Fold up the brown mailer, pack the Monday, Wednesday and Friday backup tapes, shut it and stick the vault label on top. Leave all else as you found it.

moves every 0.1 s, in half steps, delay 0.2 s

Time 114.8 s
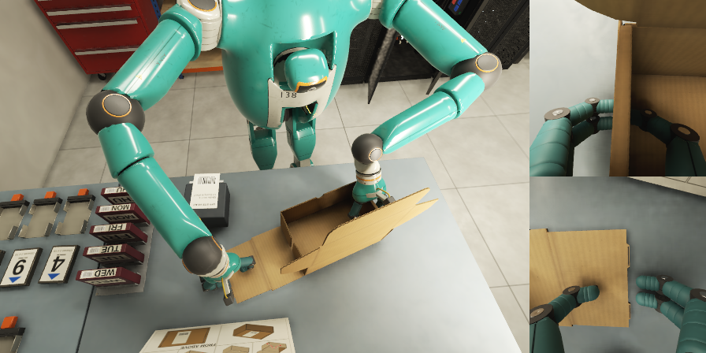C558 R473680286511599504408511462044t500469629i512530629m488530629e430585336 L570675324522589461409504459004t500514629i512492630m488493630e619600381

R535508514i500501503m500502503
R530508513
R522502510m500499502
R519496507
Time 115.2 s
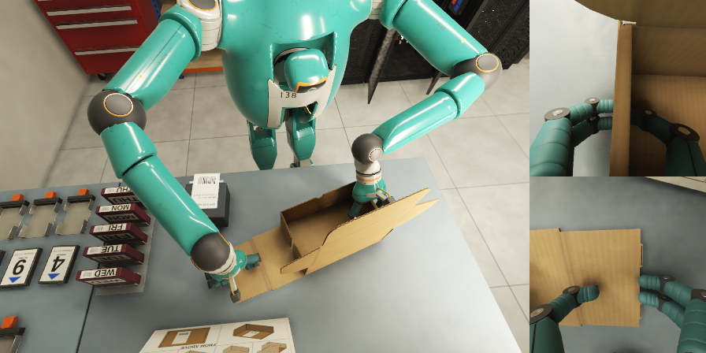C558 R477679287510599503408511462048t500469629i512534631m488534631e431584335 L570675324522589461409504459004t500514629i512492630m488493630e619600381

R515484506i500494500m500494500
R517470507i500492498m500492499
R523454508i500490497m500490497
R530446513502500494500i500488496m500488497
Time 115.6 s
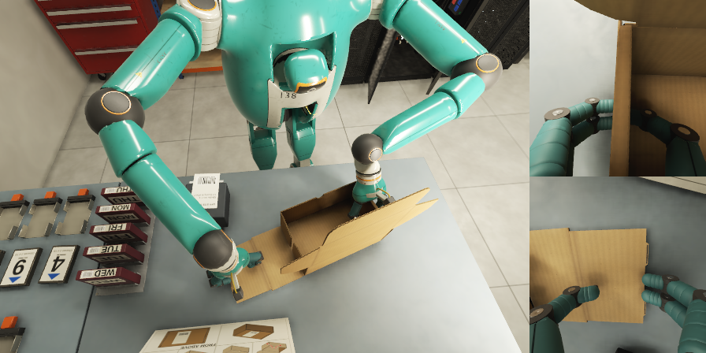C558 R478677288510599504408511462052t500469629i512538634m488538634e431583335 L570675324522589461409504459004t500514629i512492630m488493630e619600381

R543446518505500491500i500487496m500487496
R546452519505498491500i500486495m500486495
R524464511505498491500t500499501i500486496m500485496
R489478495i500487497m500487497e486488506
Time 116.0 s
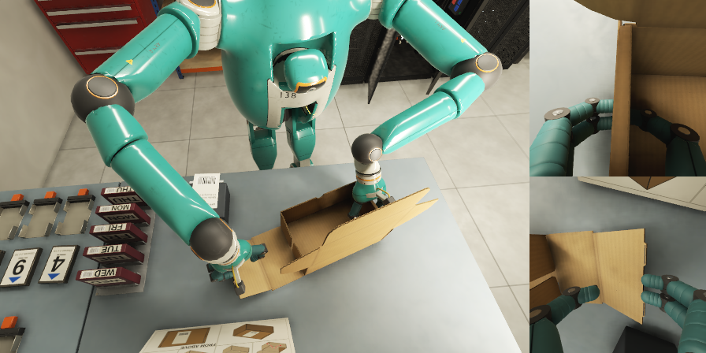C558 R482665289513599505408514462050t500469629i512536632m488536632e429577336 L570675324522589461409504459004t500514629i512492630m488493630e619600381

R457496482504500495500t500499500i500493498m500493499
R449510475502500494500t500500499i500503501m500504501
R457548482505500489500i500507502m500507502
R471580486506500485500m500507502
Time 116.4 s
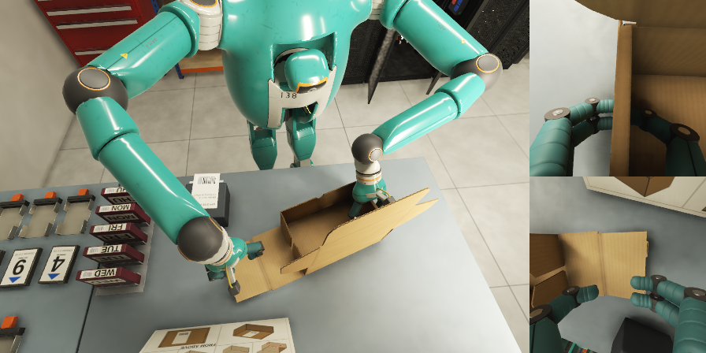C558 R478661288517598507409518462038t500468630i512523628m488523628e426574338 L570675324522589461409504459004t500514629i512492630m488493630e619600381

R486582492506500487500
R497562497505500491500
R508536502502500494500
R517516507
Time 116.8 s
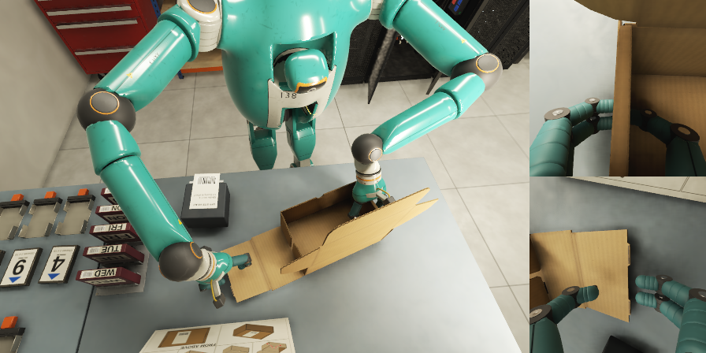C558 R473675286526596511412528462045t500468629i512530630m488530630e425585338 L570675324522589461409504459004t500514629i512492630m488493630e619600381

R530506511
R541500516
R545486517
R545472517
